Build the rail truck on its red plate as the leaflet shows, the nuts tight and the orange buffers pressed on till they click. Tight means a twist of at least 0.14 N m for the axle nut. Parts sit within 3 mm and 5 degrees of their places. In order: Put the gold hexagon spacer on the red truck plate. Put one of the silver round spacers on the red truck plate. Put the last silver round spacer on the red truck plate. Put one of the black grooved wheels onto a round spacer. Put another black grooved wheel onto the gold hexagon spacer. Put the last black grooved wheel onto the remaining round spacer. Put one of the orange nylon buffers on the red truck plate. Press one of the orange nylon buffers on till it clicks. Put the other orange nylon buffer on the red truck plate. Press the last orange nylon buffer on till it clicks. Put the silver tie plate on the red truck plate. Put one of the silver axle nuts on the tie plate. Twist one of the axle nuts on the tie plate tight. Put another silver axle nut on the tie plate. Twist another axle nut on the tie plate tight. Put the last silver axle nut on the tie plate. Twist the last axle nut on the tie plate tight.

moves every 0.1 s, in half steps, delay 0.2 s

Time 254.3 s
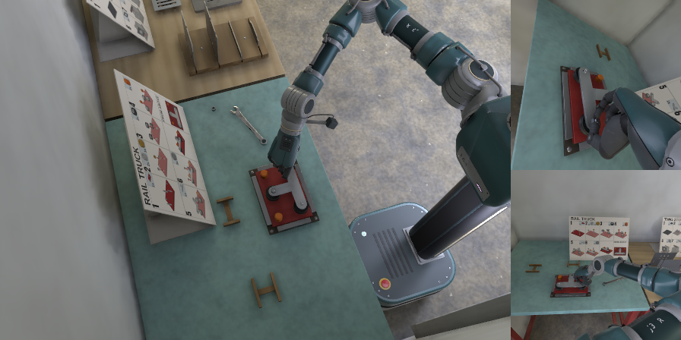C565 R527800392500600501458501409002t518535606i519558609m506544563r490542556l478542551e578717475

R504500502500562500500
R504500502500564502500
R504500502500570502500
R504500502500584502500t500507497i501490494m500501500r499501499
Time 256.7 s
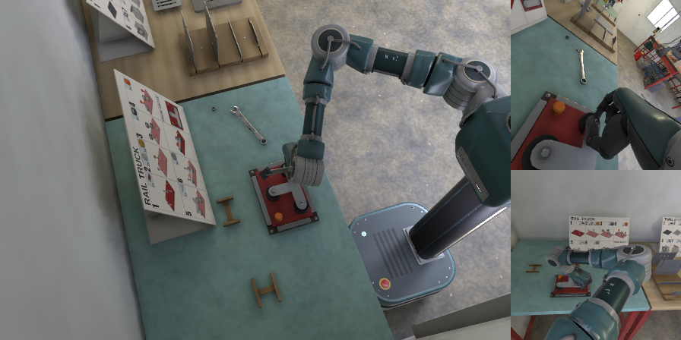C565 R528800392499600501476499597006t518531607i518559609m506545563r489543556l478542551e553724441

R500498500502390498500i500503500
R500498498502390500500
R500500498500390500500t500501500i500502500m500499504r500499504l501498502
R500498498500390500500t500502500m500499505r500498504
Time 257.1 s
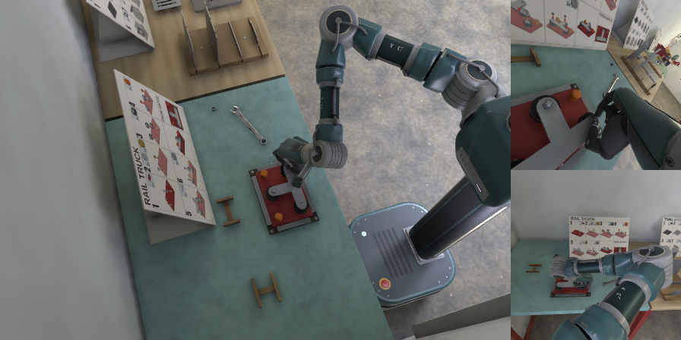C565 R527800393500600501414500551011t518528607i519562608m506545563r489543556l478542551e560720455

R500498498500392500500i499501500m500499506r500499503l500499502e572488581
R500498498498398500500r500500502l500500502
R500500496498404500500m500500503r500500502l500500502
R500500498498416500500m500500502l501499502e538488530
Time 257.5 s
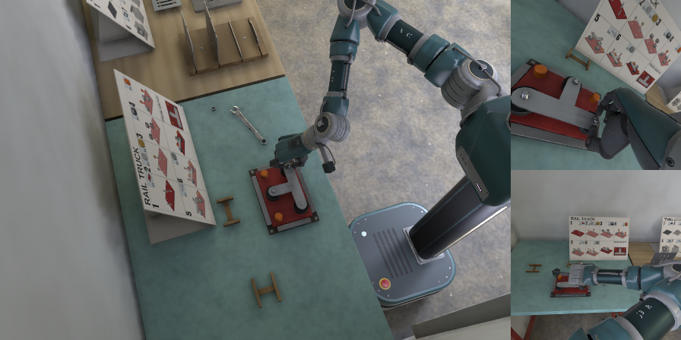C565 R527800392500600502403501475009t518530607i518563608m506544569r490541560l478540554e573718471

R500498498498432500500r500500502l501499502
R500498498498444500500r500500502
R502500496500446500500m500500501l500500502
R502498498500448500500r500499501
